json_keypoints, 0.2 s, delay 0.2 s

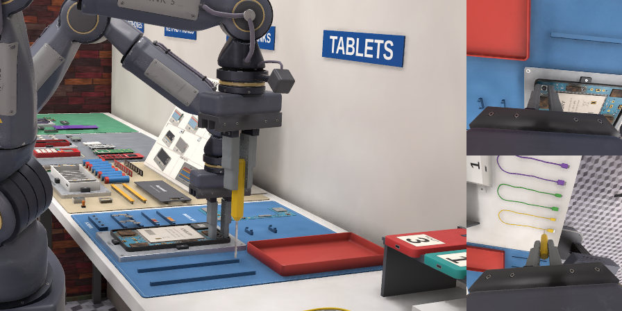R 348 -402 1075, 0 0 -100, -96 -27 0, 15. L 487 -13 881, 0 0 -100, -100 -1 0, 14. Base. Camera -86 -1355 1301, 40 90 -18, 92 -40 4
{"right": {"points": [347.5, -402.0, 1194.7, 364.6, -397.5, 1074.7, 330.9, -407.0, 1074.7]}, "left": {"points": [487.0, -13.5, 1001.4, 469.9, -13.6, 881.4, 504.3, -13.3, 881.4]}, "base": [0.0, 0.0, 0.000]}

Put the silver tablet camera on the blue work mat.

{"right": {"points": [347.5, -402.0, 1194.8, 357.4, -399.5, 1074.8, 338.2, -404.9, 1074.8]}, "left": {"points": [486.8, -13.0, 1004.3, 476.8, -13.1, 884.2, 497.2, -12.9, 884.3]}, "base": [-0.1, 0.1, 0.000]}
